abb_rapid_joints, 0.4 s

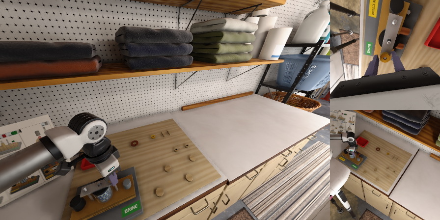R joints -87 110 66 137 59 91 9, 524 58 155, -1 0 -100, 89 46 -1, 36. Torso joints 675. Base. Camera 253 -35 557, 79 -33 -51, -39 -92 0
MoveAbsJ [-86.9,109.6,66.5,136.8,59.4,90.8,8.6], vmax, fine, tool0;
g_MoveTo 36.2;
Set_torso [675.2];
Set_base [0.0,0.0,0.0];

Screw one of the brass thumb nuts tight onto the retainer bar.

MoveAbsJ [-86.9,109.6,66.3,136.9,59.5,90.9,-43.9], vmax, fine, tool0;
Set_base [-0.1,0.0,0.0];
